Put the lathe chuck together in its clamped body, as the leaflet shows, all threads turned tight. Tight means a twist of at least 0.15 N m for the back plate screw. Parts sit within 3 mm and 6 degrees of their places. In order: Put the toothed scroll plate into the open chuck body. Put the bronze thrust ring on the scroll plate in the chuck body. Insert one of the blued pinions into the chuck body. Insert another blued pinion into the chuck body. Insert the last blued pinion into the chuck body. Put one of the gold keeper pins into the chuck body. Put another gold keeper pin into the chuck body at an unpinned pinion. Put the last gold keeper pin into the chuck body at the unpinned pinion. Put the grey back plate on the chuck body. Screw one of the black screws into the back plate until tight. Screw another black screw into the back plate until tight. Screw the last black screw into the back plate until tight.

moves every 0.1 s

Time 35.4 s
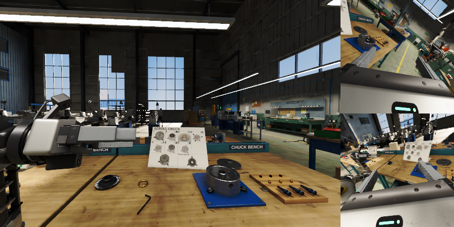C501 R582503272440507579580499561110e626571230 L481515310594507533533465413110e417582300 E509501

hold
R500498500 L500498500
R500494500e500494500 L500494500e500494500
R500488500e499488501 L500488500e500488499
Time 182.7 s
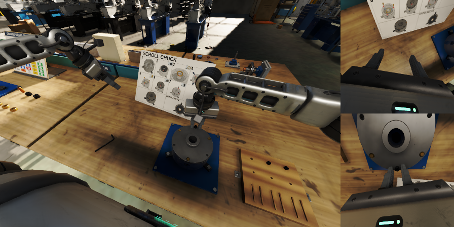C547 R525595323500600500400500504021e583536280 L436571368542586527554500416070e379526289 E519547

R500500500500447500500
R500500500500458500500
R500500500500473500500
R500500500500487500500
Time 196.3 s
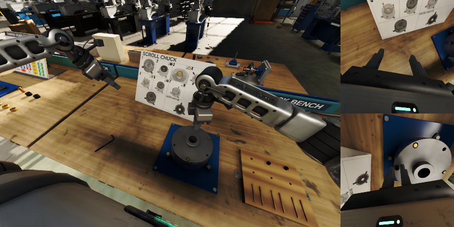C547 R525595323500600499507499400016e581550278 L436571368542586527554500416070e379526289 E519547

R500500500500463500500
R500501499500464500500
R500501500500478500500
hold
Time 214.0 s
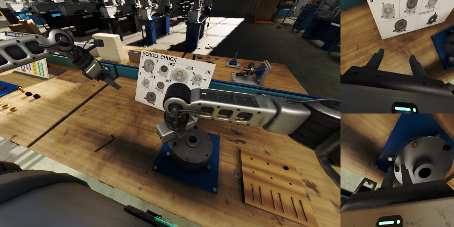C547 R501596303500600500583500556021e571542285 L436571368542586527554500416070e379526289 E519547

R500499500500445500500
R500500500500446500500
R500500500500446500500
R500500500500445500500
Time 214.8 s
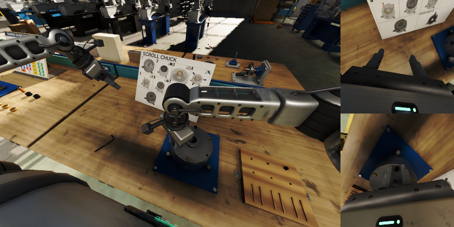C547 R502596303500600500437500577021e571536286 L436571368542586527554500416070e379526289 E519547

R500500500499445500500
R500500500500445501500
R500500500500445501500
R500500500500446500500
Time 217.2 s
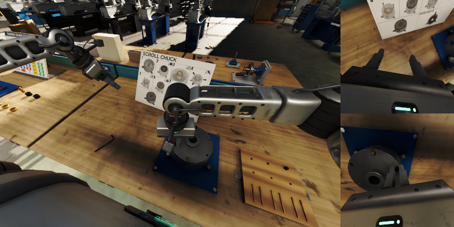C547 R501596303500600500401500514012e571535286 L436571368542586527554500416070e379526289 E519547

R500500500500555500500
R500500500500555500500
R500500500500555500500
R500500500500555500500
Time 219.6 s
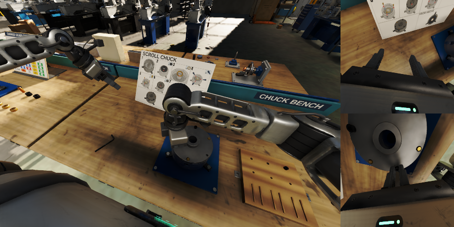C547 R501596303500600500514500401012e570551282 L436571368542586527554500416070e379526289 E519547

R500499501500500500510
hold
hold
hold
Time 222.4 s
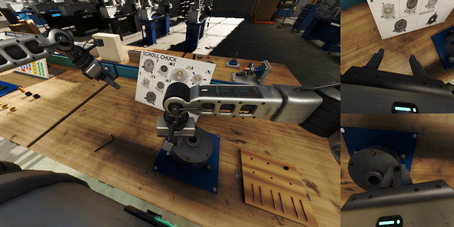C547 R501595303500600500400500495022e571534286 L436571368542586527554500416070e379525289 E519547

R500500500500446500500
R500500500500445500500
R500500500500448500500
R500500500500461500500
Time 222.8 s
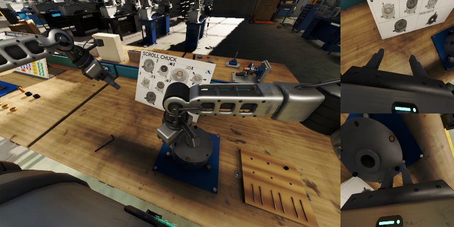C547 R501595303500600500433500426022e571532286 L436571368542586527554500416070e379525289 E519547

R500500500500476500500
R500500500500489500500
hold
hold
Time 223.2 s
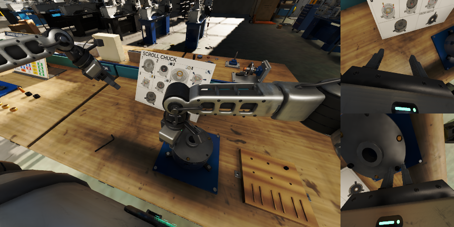C547 R501595303500600500445500416022e571532286 L436571368542586527554500416070e379525289 E519547

R500500500500500500478
hold
hold
hold
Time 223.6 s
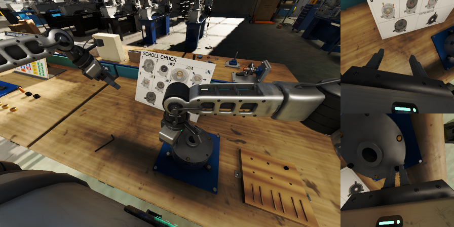C547 R501595303500600500445500416012e571532286 L436571368542586527554500416070e379525289 E519547

R500500500500503500500
R500500500500515500500
R500500500500529500500
R500500500500542500500
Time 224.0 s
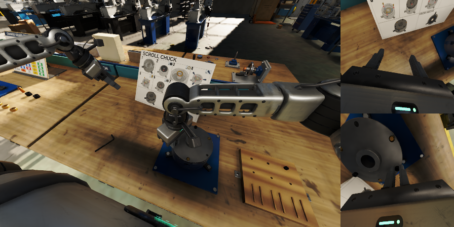C547 R501595303500600500422500437012e571532286 L436571368542586527554500416070e379525289 E519547

R500500500500551500500
R500500500500554500500
R500500500500555500500
R500500500500555500500
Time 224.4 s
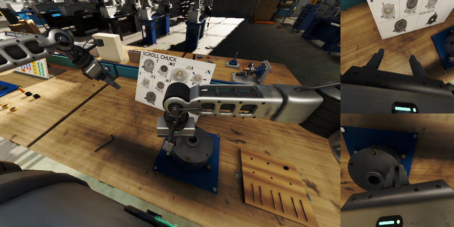C547 R501595303500600500401500514012e571534286 L436571368542586527554500416070e379525289 E519547

R500500500500555500500
R500500500500555500500e500508499
R500500500500555500500
R500500500500555500500
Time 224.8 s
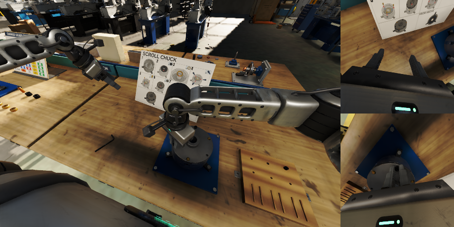C547 R502596303500600500444500583012e571537285 L436571368542586527554500416070e379526289 E519547

R499500500500555500500
R499500500500555500500
R499500500500555500500
R499500500500555500500
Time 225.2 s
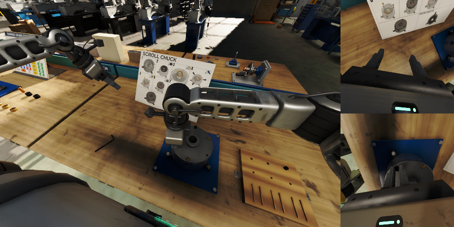C547 R502596303500600500524500597012e571539285 L436571368542586527554500416070e379526289 E519547

R499500500500555500500
R499500501500555500500
R500500501500555500500
R500500501500555500500
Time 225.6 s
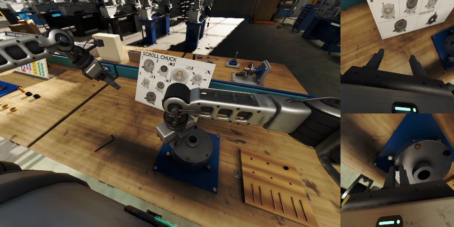C547 R501596303500600500588500547012e571541285 L436571368542586527554500416070e379526289 E519547

R500500501500555500500
R500500501500555500500
R500499501501555500500
R500499501501555500500
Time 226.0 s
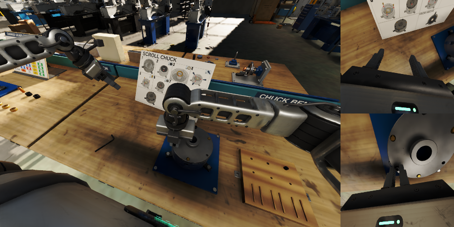C547 R501596303500600500594500466012e571545284 L436571368542586527554500416070e379526289 E519547

R500499501500555500500
R500499501500555500500
R500499501500554500500
R500499500500547500500
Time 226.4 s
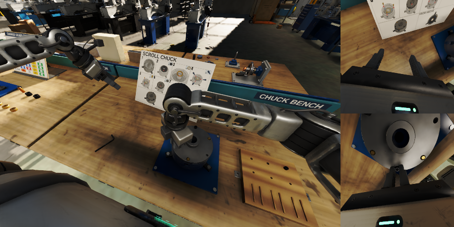C547 R501596303500600500540500408012e570549283 L436571368542586527554500416070e379526289 E519547

R500499500500537500500
R500499500500521500500
hold
hold
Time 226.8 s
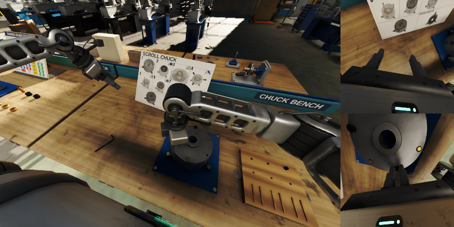C547 R501596303500600500515500401012e570550282 L436571368542586527554500416070e379526289 E519547

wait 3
R500498501
hold
hold
R500498501500500500510
R500498501500500500509
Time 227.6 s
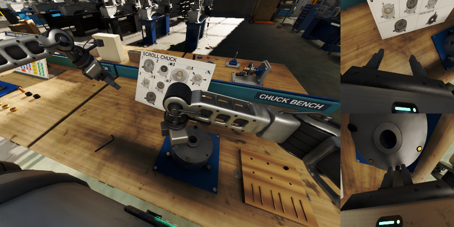C547 R501595304500600500515500401022e570550283 L436571368542586527554500416070e379526289 E519547

hold
hold
R500501499500488499500
R500501499500466500500
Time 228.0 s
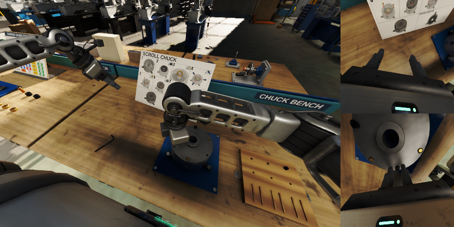C547 R501595303500600500529500404021e570550283 L436571368542586527554500416070e379526289 E519547

R500500500500450500500
R500500500500446500500
R500500500500445500500
R500500500500445500500
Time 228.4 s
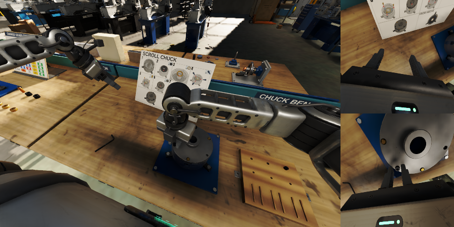C547 R501595303500600500590500456021e571545284 L436571368542586527554500416070e379526289 E519547

R500500500500445500500
R500500500500445501500
R500500500500445501500
R500500500500446500500
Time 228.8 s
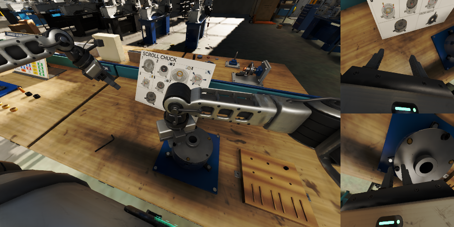C547 R501595303500600500593500537021e571542284 L436571368542586527554500416070e379526289 E519547

R500499500500446500500e500496501
R500500500500445500500
R500500500500445500500
R500500500500445500500
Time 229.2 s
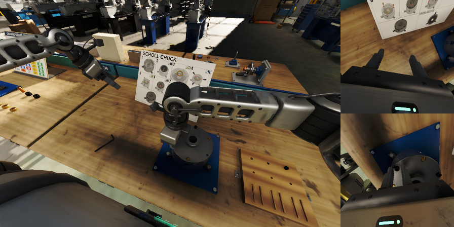C547 R501595303500600500535500594021e571539285 L436570368542586527554500416070e379525289 E519547

R500500500500445500500
R500500500500445500500
R500500500500445501500
R500500500500445501500
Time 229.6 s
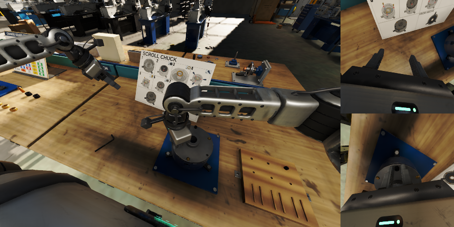C547 R502595303500600500454500589021e571536285 L436571368542586527554500416070e379525289 E519547

R500500500500445500500
R500500500500445500500
R500500500500446500500
R500500500500446500500
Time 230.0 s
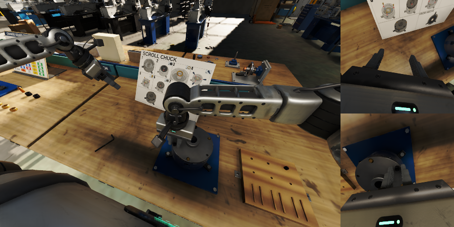C547 R502595303500600500403500526021e571534286 L436571368542586527554500416070e379525289 E519547

R500500500500445500500
R500500500500445500500
R500500500500445500500
R500499500500445500500
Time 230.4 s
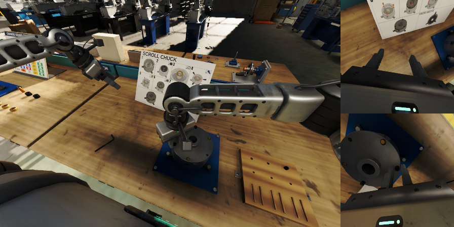C547 R501595303500600500416500446021e571533286 L436571368542586527554500416070e379525289 E519547

R500499500500454500500
R500500500500469500500
R500501500500483500500
hold
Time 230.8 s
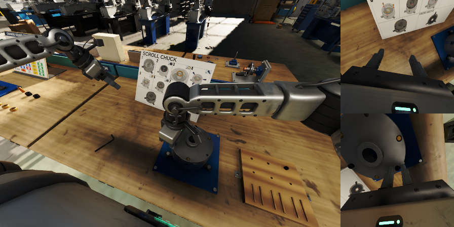C547 R501595303500600500445500417021e571532286 L436571368542586527554500416070e379525289 E519547

R500500500500499500500
hold
R500500500500500500479
hold
hold
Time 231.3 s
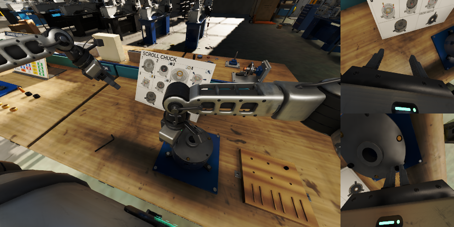C547 R501595303500600500445500416012e571532286 L436571368542586527554500416070e379525289 E519547

hold
R500500501500508500500
R500500501500523500500
R500500501500537500500
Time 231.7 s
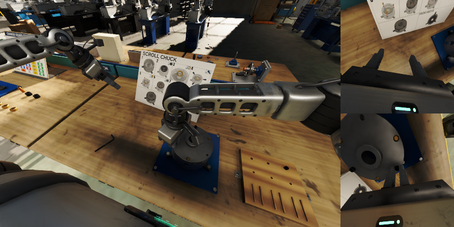C547 R501595303500600500433500426012e571532286 L436571368542586527554500416070e379525289 E519547

R500500501500547500500
R500500500500553500500
R500500500500555500500
R500500500500555500500
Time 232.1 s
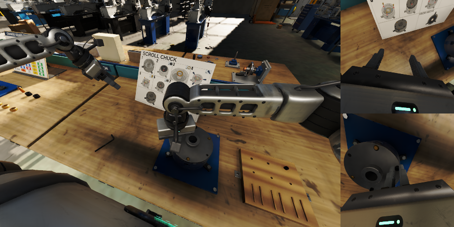C547 R501595303500600500400500494012e571533286 L436571368542586527554500416070e379526289 E519547

R500500500500555500500
R500500500500555500500
R500499500500555500500e500507499
R500499500500555500500
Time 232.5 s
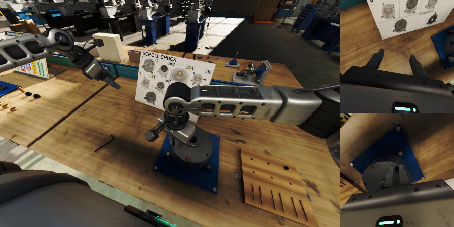C547 R502595303500600500429500570012e571536285 L436571368542586527554500416070e379525289 E519547

R500499500500555500500
R500499501500555500500
R500499501500555500500
R500499501500555500500
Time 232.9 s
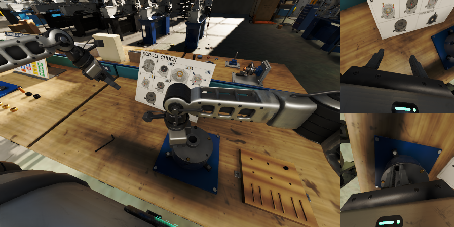C547 R502596303500600500504500600012e571538285 L436571368542586527554500416070e379526289 E519547

R500499501500555500500
R500499501500555500500
R500499501500555500500
R500499501500555500500
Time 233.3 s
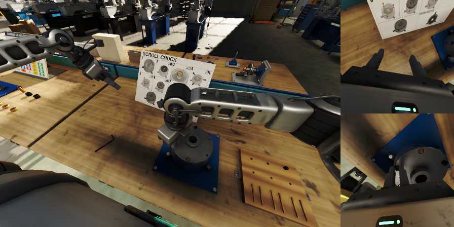C547 R502596303500600500577500564012e571541285 L436571368542586527554500416070e379526289 E519547

R500499501500555500500
R500499501500555500500
R500499501500555500500
R500499501500555500500
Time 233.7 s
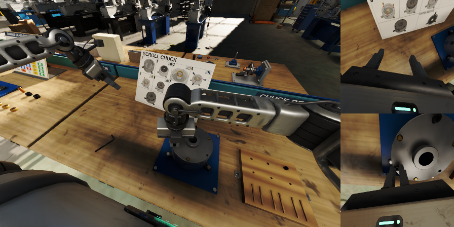C547 R501596303500600500599500486012e571544284 L436571368542586527554500416070e379526289 E519547

R500499501500555500500
R500499501500555499500
R500499501500555499500
R500499501500550500500
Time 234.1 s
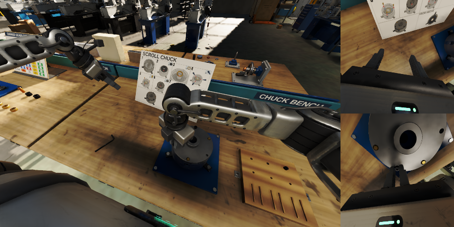C547 R501596303500600500556500417012e570548283 L436571368542586527554500416070e379526289 E519547

R500499501500543500500
R500499501500529500500
R500499501500513500500
hold
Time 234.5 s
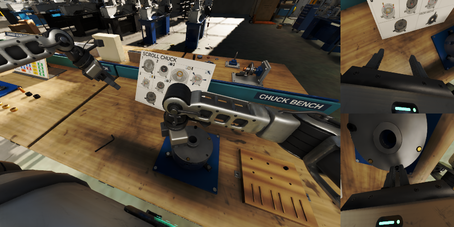C547 R501596303500600500515500401012e570550283 L436571368542586527554500416070e379526289 E519547

hold
R500499501500500500510
R500499501500500500509
hold
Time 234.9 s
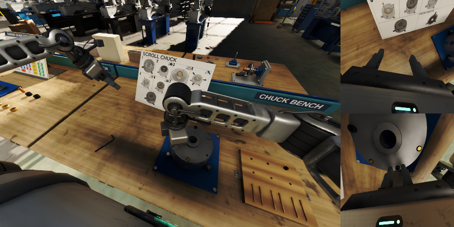C547 R501595303500600500514500401021e570550283 L436571368542586527554500416070e379526289 E519547

hold
R500500500500495500500
R500500500500476500500
R500500500500456500500
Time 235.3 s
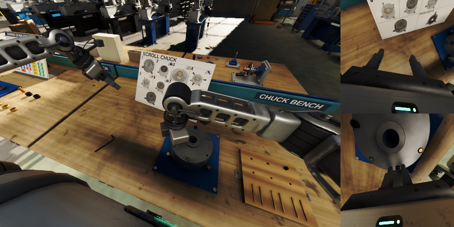C547 R501595303500600500530500405021e570549283 L436571368542586527554500416070e379526289 E519547

R500500499500447500500
R501500500500446500500
R500500500500445500500
R500500500500445500500
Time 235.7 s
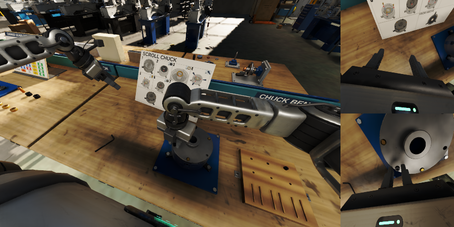C547 R502595303501600500590499456021e571545284 L436571368542586527554500416070e379526289 E519547

R499500500500445501500
R500500500500445501500
R501500500500445500500
R500500500500446500500
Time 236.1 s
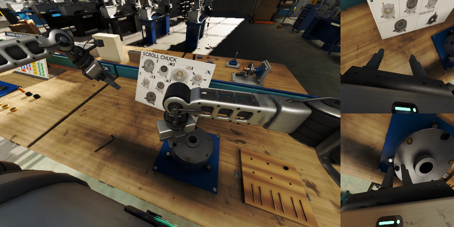C547 R502595303500600500593500537021e571541285 L436571368542586527554500416070e379526289 E519547

R499500500500446500500
R500500500500445501500
R500499500500445501500
R500500500500445500500
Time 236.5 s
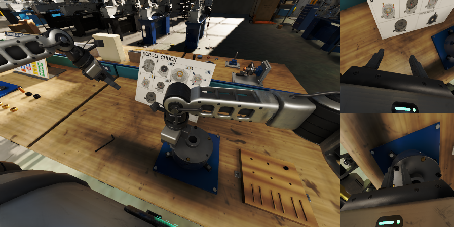C547 R502595303500600500535500594021e571538285 L436571368542586527554500416070e379526289 E519547

R500500500500445500500
R500500500500445500500
R500500500500445500500
R500500500500445501500
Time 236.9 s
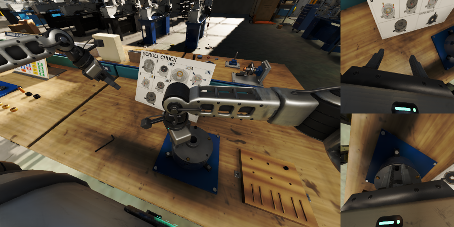C547 R501595303500600500454500589021e571536286 L436571368542586527554500416070e379526289 E519547

R500500500500445501500
R500500500500446500500
R500500500500446500500
R500500500500445500500
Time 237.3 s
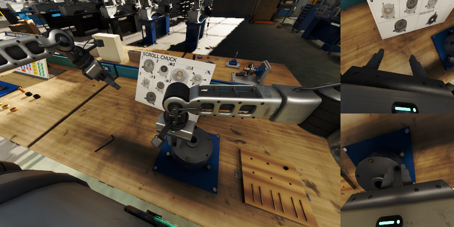C547 R501595303500600500403500526021e571534286 L436571368542586527554500416070e379526289 E519547

R500500500500445500500
R500500500500445500500
R500500500500445500500
R500500500500448500500
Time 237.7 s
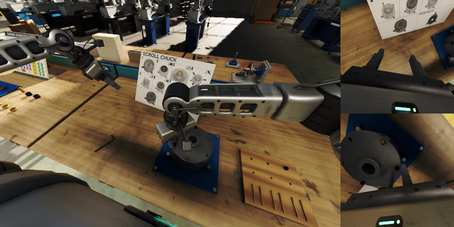C547 R501595303500600500416500446021e571532286 L436571368542586527554500416070e379526289 E519547

R500500500500461500500
R500500500500476500500
R500500500500489500500
hold
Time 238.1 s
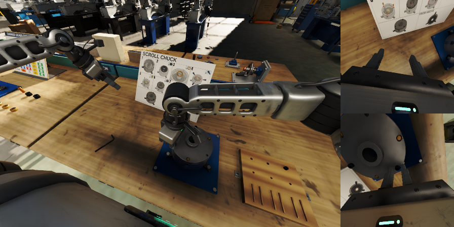C547 R501595303500600500445500417021e571531286 L436571368542586527554500416070e379526289 E519547

hold
R500500500500500500479
hold
hold
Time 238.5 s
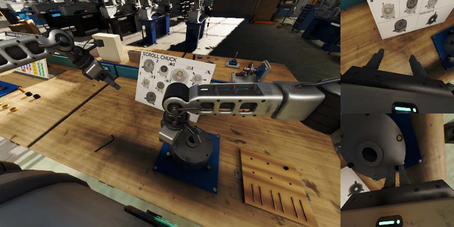C547 R501595303500600500445500416011e571531286 L436571368542586527554500416070e379526289 E519547

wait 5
R501501500
hold
hold
R501502501500507500500
R501505501500519500500
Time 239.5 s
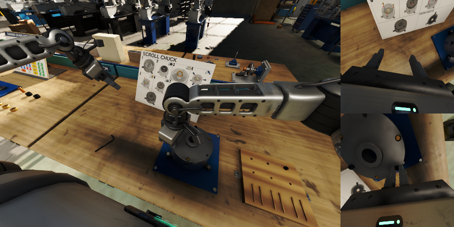C547 R501596303500600500439500421011e571532286 L436571368542586527554500416070e380526289 E519547

R501507500500531500500
R501509500500541500500
R501509500500546500500
R501508500499547500500
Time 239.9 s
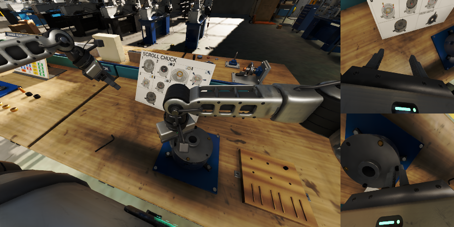C547 R501596304500600501404500471011e571533286 L436571368542586527554500416070e379526289 E519547

R501509500499547500500
R501510500499547500500
R500510500500547500500
R500509500499548499500
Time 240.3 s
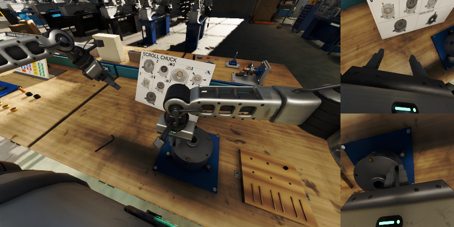C547 R502596304500600501408500540011e571535286 L436571368542586528554500416070e379526290 E519547

R500510500499548500500
R500509500500547500500
R500509500500547500500
R500509500500547500500
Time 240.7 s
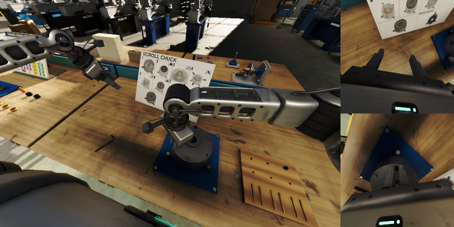C547 R502596304500600500457500590011e571536286 L436571368542586527554500416070e379526289 E519547

R500509500499547500500
R500509501499547500500
R499509501500543500500
R499509501500535500500
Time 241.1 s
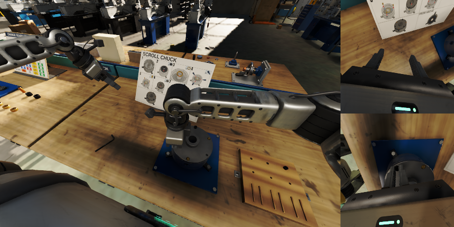C547 R502596304500600500521500598011e571538286 L436571368542586528554500416070e379526290 E519547

R499509501500522500500
R500509501500509500500
hold
R500509501500501500500
hold
